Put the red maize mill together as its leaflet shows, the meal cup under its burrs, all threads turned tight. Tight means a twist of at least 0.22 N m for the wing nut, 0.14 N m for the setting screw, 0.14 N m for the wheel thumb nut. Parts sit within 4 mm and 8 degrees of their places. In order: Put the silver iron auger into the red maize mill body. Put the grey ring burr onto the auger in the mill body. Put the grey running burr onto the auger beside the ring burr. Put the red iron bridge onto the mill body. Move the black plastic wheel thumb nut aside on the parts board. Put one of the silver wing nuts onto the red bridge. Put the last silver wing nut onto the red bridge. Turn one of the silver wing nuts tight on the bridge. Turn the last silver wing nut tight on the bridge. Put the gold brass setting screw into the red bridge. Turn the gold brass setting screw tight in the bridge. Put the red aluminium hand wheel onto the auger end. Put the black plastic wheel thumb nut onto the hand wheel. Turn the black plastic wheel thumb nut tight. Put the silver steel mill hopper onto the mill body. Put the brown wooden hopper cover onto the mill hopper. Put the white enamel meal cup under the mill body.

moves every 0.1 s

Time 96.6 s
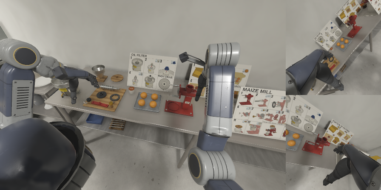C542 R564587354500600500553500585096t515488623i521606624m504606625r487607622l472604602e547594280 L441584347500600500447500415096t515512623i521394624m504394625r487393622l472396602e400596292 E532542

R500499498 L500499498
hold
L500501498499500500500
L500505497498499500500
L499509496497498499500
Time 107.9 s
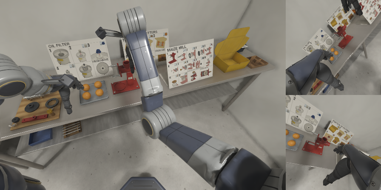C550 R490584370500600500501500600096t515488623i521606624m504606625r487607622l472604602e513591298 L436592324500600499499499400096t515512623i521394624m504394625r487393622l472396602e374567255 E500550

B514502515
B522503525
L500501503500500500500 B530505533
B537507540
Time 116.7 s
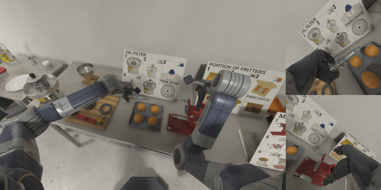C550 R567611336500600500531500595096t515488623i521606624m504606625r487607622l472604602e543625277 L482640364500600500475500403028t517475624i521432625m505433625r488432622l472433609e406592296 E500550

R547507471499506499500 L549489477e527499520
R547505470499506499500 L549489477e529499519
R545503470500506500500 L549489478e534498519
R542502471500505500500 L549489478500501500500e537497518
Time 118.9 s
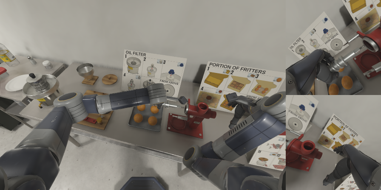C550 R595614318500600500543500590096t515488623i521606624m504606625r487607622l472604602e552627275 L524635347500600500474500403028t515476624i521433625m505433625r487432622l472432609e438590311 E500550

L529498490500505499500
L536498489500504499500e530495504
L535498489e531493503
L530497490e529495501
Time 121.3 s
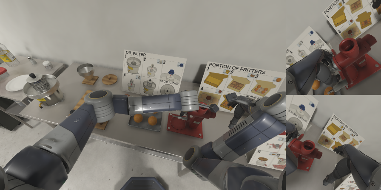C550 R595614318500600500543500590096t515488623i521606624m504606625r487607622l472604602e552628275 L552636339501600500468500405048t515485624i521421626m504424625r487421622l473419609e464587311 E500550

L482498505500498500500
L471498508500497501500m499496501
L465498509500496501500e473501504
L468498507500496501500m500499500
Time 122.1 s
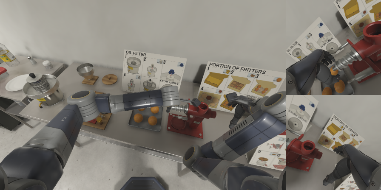C550 R595614318500600500543500590096t515488623i521606624m504606625r487607622l472604602e553627275 L535634344501600500474500403049t515485624i521421626m504422626r487421622l473419609e449589312 E500550

hold
hold
L498501499t500495500i500505500m500506500r500505500l500505500
L497503499t500491500i500510500m500510500r500510500l500509500
Lt500488500i500512500m500513500r500512500l500512500
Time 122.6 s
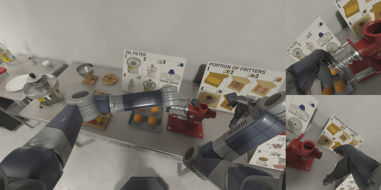C550 R595614318500600500543500590096t515488623i521606624m504606625r487607622l472604602e552627275 L534635344500600500474500403039t515481624i521427626m504427626r487426622l473424609e448589312 E500550

Lt500489500i500513500m500512500r500513500l500512500
Lt500490500i500506500m500506500r500506500l500505500
Lt500497500i500505499m500504499r500505500l500505500
Lt500497500
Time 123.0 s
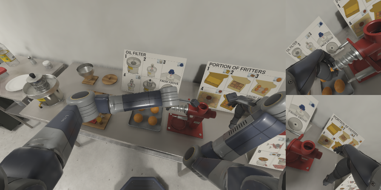C550 R595614318500600500543500590096t515488623i521606624m504606625r487607622l472604602e552627275 L534635344500600500474500403017t515469624i521437626m504438626r487437622l472434609e448589312 E500550

Lt500498499i500503499m500502499
Lt501487496i500507498m500504499
Lt502477491i500513496m501507498r500506500l500506500
Lt503475490i499514495m501507497
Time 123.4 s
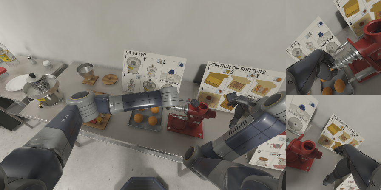C550 R595614318500600500543500590096t515488623i521606624m504606625r487607622l472604602e552627275 L534636344500600500474500403007t515464623i521440625m504443624r487441622l472439609e448589312 E500550

L500498499t502480492i499516494l500505500
L506494497t501491497i499514495m500502500r500503499l500503500
L513490496t500499500i500506498m500500501
L523490493t500502501i500504499m499498501
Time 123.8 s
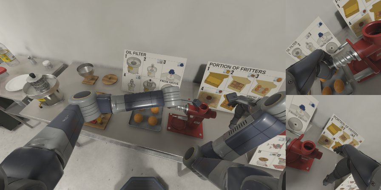C550 R596614318500600500543500590096t515488623i521606624m504606625r487607622l472604602e553627275 L536635344499600500475499403000t514458621i521445624m505447623r487446621l472444609e451589312 E500550

R500499498 L531492491t502502501i500502500m499498501e528491501
L538492488t502501500i501500500m500498501e532490500
L537492488t501501500i501499500m500498501
L528494491t499499500
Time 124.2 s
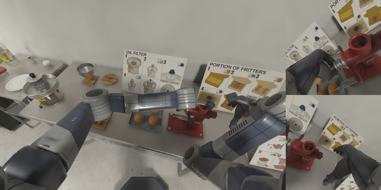C550 R596614317500600500543500590096t515488623i521606624m504606625r487607622l472604602e553627275 L547634341500600499475499403007t516465623i521443625m504443625r487447621l472445609e463586311 E500550

L519496494t499499500i500501500
L507497497t499499500
L502496497i500501500m500501500
Lt501498500
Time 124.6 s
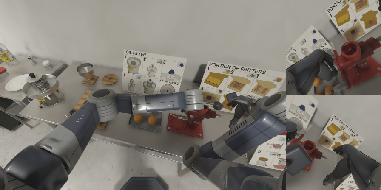C550 R595614318500600500543500590096t515488623i521606624m504606625r487607622l472604602e553627275 L553633339500600500475500403012t514469625i521441626m504441626r487447621l472445609e467586311 E500550

Lt501498499
L502499497t501498499m500501499
Lt500499500i500501500m500501500
Lt500501500i500499500m500499500r500499500l500499500
Lt500502500i500497500m500498500r500497500l500497500
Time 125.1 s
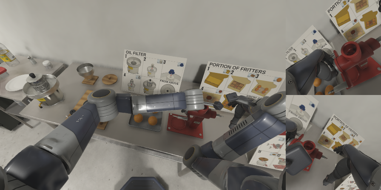C550 R595614318500600500543500590096t515488623i521606624m504606625r487607622l472604602e553627275 L553633340500600500475500403014t514470625i520441626m504441626r487447621l472445609e467586311 E500550

Lt500503500i500496500m500496500r500496500l500496500
Lt500504500i500495500m500495500r500495500l500495500
Lt500510500i501486500m500488500r500485500l500485500
Lt501507500i501484500l500486500
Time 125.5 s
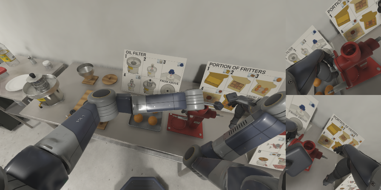C550 R595614318500600500543500590096t515488623i521606624m504606625r487607622l472604602e553627275 L554633339500600500474500403026t514475625i520435625m504434626r487438621l472436610e467586311 E500550

Li502487499m500494499r500489500l500489500
Li502492499
hold
L498500499t500499500i500501500l501499500
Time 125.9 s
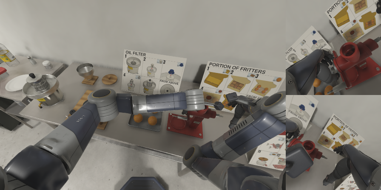C550 R595614318500600500543500590096t515488623i521606624m504606625r487607622l472604602e552627275 L554633339500600500474500403040t515479625i522421625m504428625r487428621l472426610e467586311 E500550

Lt500499500i499505501
Li499506501
Li499505501
Li500505500
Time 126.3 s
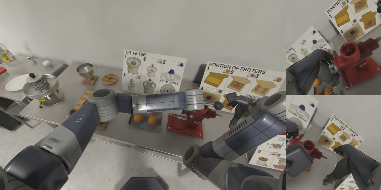C550 R595614318500600500543500590096t515488623i521606624m504606625r487607622l472604602e552627275 L553633339500600500474500403038t515479625i521425626m504428625r487427621l473425610e467586311 E500550

hold
R508502498 Li500504499
R522506497 Li500504499
R535506493 Li500504499
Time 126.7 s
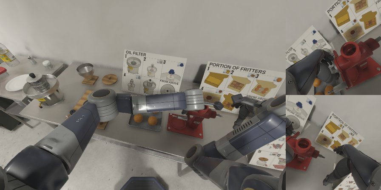C550 R602616317500600500543501591096t515488623i521606624m504606625r487607622l472604602e554627275 L553633339500600500474500403036t515479625i521428625m504428625r487427621l473425610e467586311 E500550

R544500487
R542495485 L499492499
R532493487 L497479499
R519494491 L492470501t500508500i501492501m500492501r500491500l500492500
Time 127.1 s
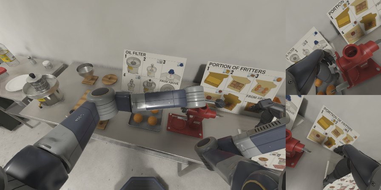C550 R618614312500600500543500590096t515488623i521606624m504606625r487607622l472604602e564623281 L553628339500600500474500403035t515479625i521430625m504427625r487427621l473424610e466584311 E500550

R507496495 L484470503t500517500i501480501m500483501r500485501l500487500e489487507
R500498498 L471482506t500524500i500474500m500479500r500478500l500483497e476491508
L458496510t500523499i500479500m500478499r500477500l500484495
L450507511500497500500
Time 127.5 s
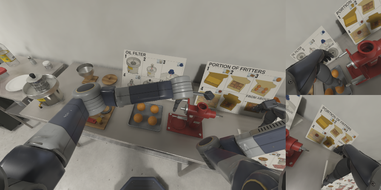C550 R619614311500600500543500590096t515488623i521606624m504606625r487607622l472604602e565622282 L539622343501600500475500403090t515506624i521400626m503401625r487400622l473405607e455582315 E500550

L448512511500492500500i500494499
L450513511500488501500l499495497e464511495
L451514511500486501500e467509494
L451515511500486500500e467509492
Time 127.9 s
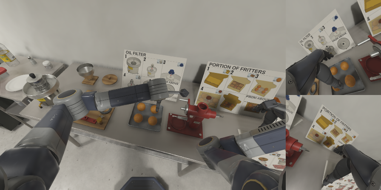C550 R620614311500600500543500590096t515488623i521606624m504606625r487607622l472604602e566622282 L520628348500600501490501401096t515509624i521398625m503397625r487396622l472401605e439588312 E500550

L450515510499485500500
L449515510500485500500
L449515510500486501500
L450515510500486501500e473508486
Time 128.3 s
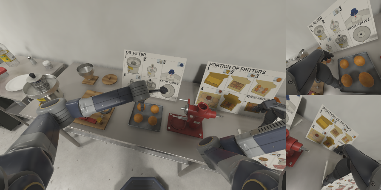C550 R620614311500600500543500590096t515488623i521606624m504606625r487607622l472604602e566622282 L498635353500600500512500401096t515509624i521398625m503397625r487396622l473401605e425593306 E500550

L451515510500485500500e474506485
L450515509500485500500e476507484
L450514509500485500500e478507483
L450514509500486501500e480507483
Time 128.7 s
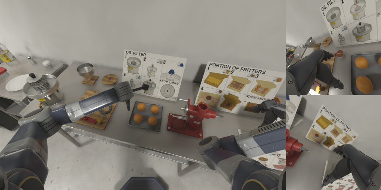C550 R620614311500600500543500590096t515488623i521606624m504606625r487607622l472604602e566622282 L476642358500600500534500406096t515509624i521398625m503397625r487396622l473401605e413596299 E500550

L450515510500486501500e482506483
L451516509500488500500e482506482
L451517508500493500500e480504480
L453519508500497500500e480503480
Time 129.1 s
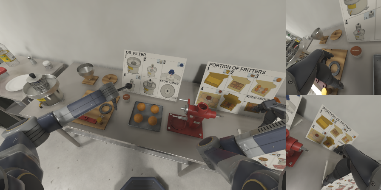C550 R620614311500600500543500590096t515488623i521606624m504606625r487607622l472604602e566622282 L454649362500600500549500413096t515509624i521398625m503397625r487396622l473401605e404599291 E500550

L455520508e483503480
L464521506e489504484
L477519504
L488514501
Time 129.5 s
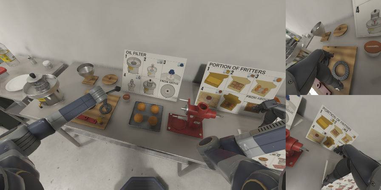C550 R620614311500600500543500590096t515488623i521606624m504606625r487607622l472604602e566622282 L439659366500600499550499413096t515509624i521398625m503397625r487396622l473401605e399601283 E500550

hold
hold
L501499499
hold
hold
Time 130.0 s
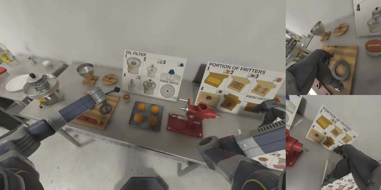C550 R620614311500600500543500590096t515488623i521606624m504606625r487607622l472604602e566622282 L438660366500600500550500413096t515509624i521398625m503397625r487396622l473401605e399601283 E500550

hold
Lm501499500r500502500
Lt500501500i501498499m501498500r500520500l500503501
Lt500502499i502497499m502498500r501551485l503533503
Lt500502499i502496498m502497500r503557460l506557482
Lr502537447l505550458
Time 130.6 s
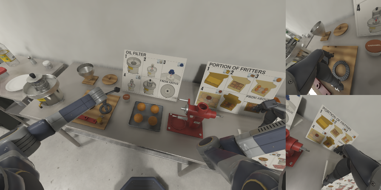C550 R620614311500600500543500590096t515488623i521606624m504606625r487607622l472604602e566622282 L438660366500600500550500413096t515511623i522398626m505395625r487437614l475425610e399601283 E500550

Lr502512463l502521456
Lt500501500l501503476
Lr500499497l500499491
Lr500500498l501500496
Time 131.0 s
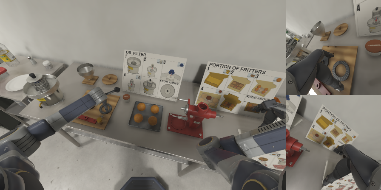C550 R620614311500600500543500590096t515488623i521606624m504606625r487607622l472604602e566622282 L438660366500600500550500413096t515512623i523398626m506394625r490460567l478462562e399601283 E500550

Lr500500499
hold
L500505499t500497501i501499500m500502501l500500499
L500517499t500487503i500504501m500507501r500500498l500500498
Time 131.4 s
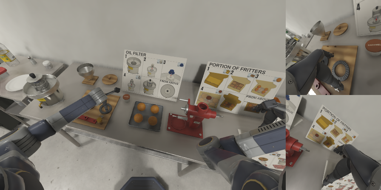C550 R620614311500600500543500590096t515488623i521606624m504606625r487607622l472604602e566622282 L438662366500600500550500413096t515511624i523399626m506395626r490460566l479461560e399602283 E500550

L500525498t500497501i500499500m500502500r500500499l500500499
L499524499t500502499i500497499m500500499r500500501e506507499
L500518499t500505499r500500501l500500501e504504501
L500508499
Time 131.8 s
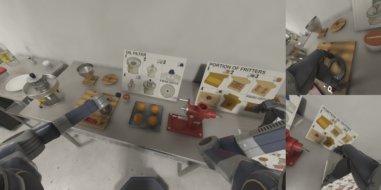C550 R620614311500600500543500590096t515488623i521606624m504606625r487607622l472604602e566622282 L438671366500600500550500413096t515509624i523397625m506397625r490460566l478461559e402605282 E500550

hold
hold
L500500499500500500500t500491501i500508501m500509501
Lt500486500i500513500m500513500
Lt500488500i500511500m500513500
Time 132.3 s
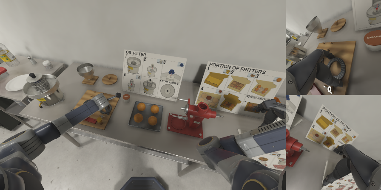C550 R620614311500600500543500590096t515488623i521606624m504606625r487607622l472604602e566622282 L438671366500600500550500413083t515501625i523405626m506402625r490460566l478461560e402605282 E500550

L500500498t500497500i500509499m500512500
Lt500494501i500502501m500502501
Lt501476500i499508501m500508500r500499498l501499498
Lt502460497i499515501m500514499r500500497
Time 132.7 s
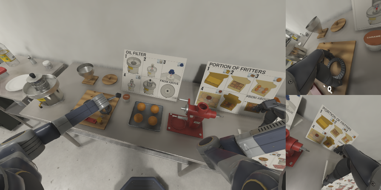C550 R620614311500600500543500590096t515488623i521606624m504606625r487607622l472604602e566622282 L438671366500600500550500413077t515500625i524407626m506407625r490460566l479461559e402605282 E500550

Lt502458495i499520500m500518498r500500497l501500497
Lt502459494i499522500m500520498r500500497l501500498
Lt502459494r500500497l500500498
Lr500500497l500500498
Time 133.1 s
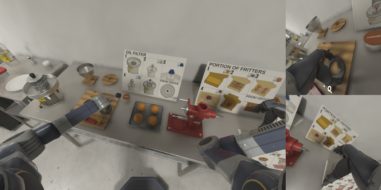C550 R620614311500600500543500590096t515488623i521606624m504606625r487607622l472604602e566622282 L438671366500600500550500413075t515497625i524407626m506407625r490460561l479460556e402605282 E500550

Lr500500497l500500498
hold
L500494499r500499497l500499498
L500480499499500498500
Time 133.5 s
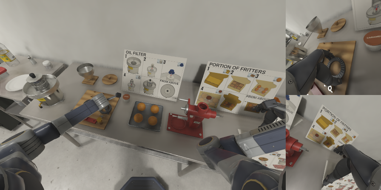C550 R620614311500600500543500590096t515488623i521606624m504606625r487607622l472604602e566622282 L438669365500600500550500413075t515497625i524407626m506407625r490459558l479460553e401605282 E500550

L504467499499500494500
L514462497497500487500i497522499r500499499l500499498e492489502
L526465494496500483500e495491503
L533470493495500482500e501497504
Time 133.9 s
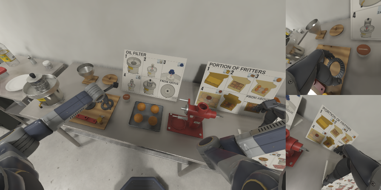C550 R620614311500600500543500590096t515488623i521606624m504606625r487607622l472604602e566622282 L445656364517599496549488414075t515497625i524408626m506406625r490459557l478459551e398601282 E500550

L538477492495500481500m501521497r499499499e505502504
L541482491495500481500e507505504
L542485490495500481500e509507504
L542487490495500481500e511509503
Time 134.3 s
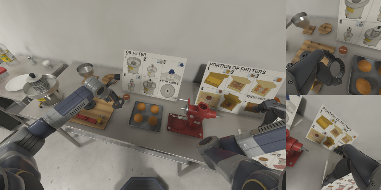C550 R620614311500600500543500590096t515488623i521606624m504606625r487607622l472604602e566622282 L466646359547587488542466416075t515497625i524408626m506406625r490458556l478459551e401603283 E500550

L542488490495500481500e512510502
L543490490495500481500e513511502
L543491491496500481500e514511501
L543492491496500481500e515512500
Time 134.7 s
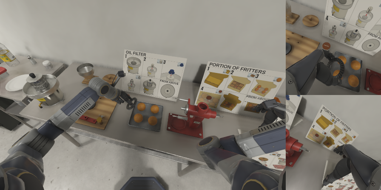C550 R620614311500600500543500590096t515488623i521606624m504606625r487607622l472604602e566622282 L486642355570569482530449419075t515497625i524408626m506406625r490458556l478459551e407608284 E500550

L543492490495500481500e516513500
L544492489495500481500e517513499
L544493489495500481500
L543493489496500481500
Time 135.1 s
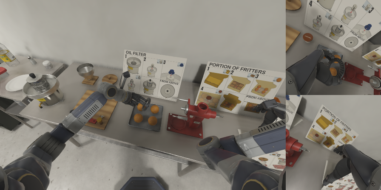C550 R620614311500600500543500590096t515488623i521606624m504606625r487607622l472604602e566622282 L506638351586545477513437424075t515497625i524408626m506406625r490458556l478459551e414614283 E500550

L543494489496500482500
L544494489495500482500e520511498
L545495489495500481500e520511498
L545496489495499481500e521511496
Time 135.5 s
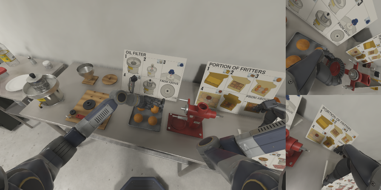C550 R620614311500600500543500590096t515488623i521606624m504606625r487607622l472604602e566622282 L526635346595518474494430429075t515497625i524408626m506406625r490458556l478459551e423619282 E500550

L543498488496499483500e522510497
L541499488497500487500t504460494r500499500e521506500
L536499489498500492500e518503504
L529499491e514499507
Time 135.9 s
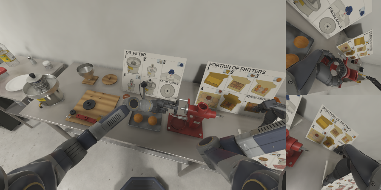C550 R620614311500600500543500590096t515488623i521606624m504606625r487607622l472604602e566622282 L542634342597501474482429432075t515497625i524408626m506406625r490457556l478459551e432622282 E500550

L519499493e509498506
L508498496501500499500e504498504
Le501499502
hold
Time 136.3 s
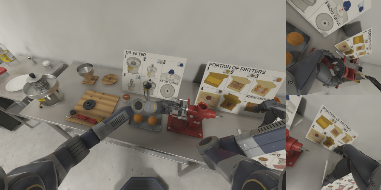C550 R620614311500600500543500590096t515488623i521606624m504606625r487607622l472604602e566622282 L548634341597500474482429432075t515497625i524408626m506406625r490457556l478459551e434622283 E500550

L499499499
L503498499
L511497498500500501500
L515497497
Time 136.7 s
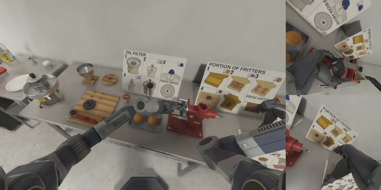C550 R620614311500600500543500590096t515488623i521606624m504606625r487607622l472604602e566622282 L551634341597501474482429432075t516497625i524408626m506406625r490457556l478459551e436621284 E500550

L515498495
L510498496
L504498497
hold
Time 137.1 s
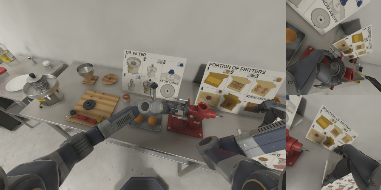C550 R620614311500600500543500590096t515488623i521606624m504606625r487607622l472604602e566622282 L555633340597501474482429432075t515497625i524408626m506407625r490457556l478459551e438621286 E500550

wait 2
Lt501477499i498512500m501512499
Lt500498500i500501500m500501500
Lt500501500i500499500m500499500
Lt500502500i500498500m500498500
Lt501503500i500497500m500497500
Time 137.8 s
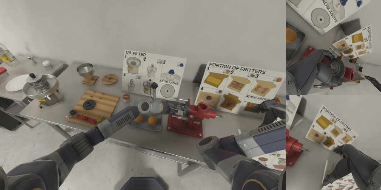C550 R620614311500600500543500590096t515488623i521606624m504606625r487607622l472604602e566622282 L555633340597501474482429432080t515500625i524406625m505404625r490457556l478459551e438621286 E500550

L499500499t501507500i500493500m500494500r500501502l500501501
Lt500507500m501494500r500503503l500501504
Lm501497500r500503504l500501503
Lr500501506l501501505
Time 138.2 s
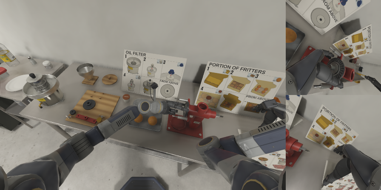C550 R620614311500600500543500590096t515488623i521606624m504606625r487607622l472604602e566622282 L555633340597501474482429432094t515507624i524399625m506398625r490460559l478460554e438621286 E500550

hold
Lr500500502l500500503
Lr500500502l500500502
Lr500500502
Lr500500502
Ll501500501
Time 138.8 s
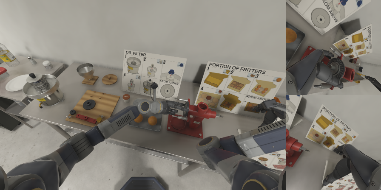C550 R620614311500600500543500590096t515488623i521606624m504606625r487607622l472604602e566622282 L555634340597501474482429432094t515507624i524399625m506398625r490460565l478461559e438621286 E500550

L493499500
L480499504
L468499507501500502500t500502499i500498500m500499500
L459500509501500505500e480500493
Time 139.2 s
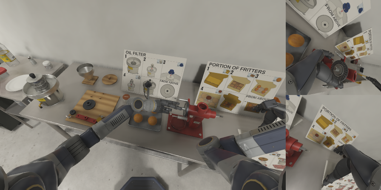C550 R619614311500600500543500590096t515488623i521606624m504606625r487607622l472604602e565622282 L545634342597503474484429431096t515508624i524397625m506398625r490460566l479461559e434622284 E500550

L454502510502500508500e477497496
L451504511504500512500t500501500m500499500e476494498
L449505511504501516500
L447505512504501517500
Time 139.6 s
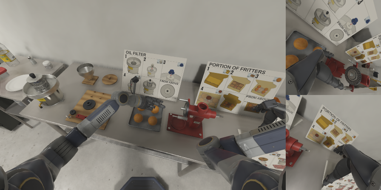C550 R620614311500600500543500590096t515488623i521606624m504606625r487607622l472604602e566622282 L523637348594523475498431428096t515510624i524397625m506397625r490460566l479461559e424620282 E500550

L447506512505500517500
L448507511505500517500e477488502
L448507511504501517500
L447506512504501517500
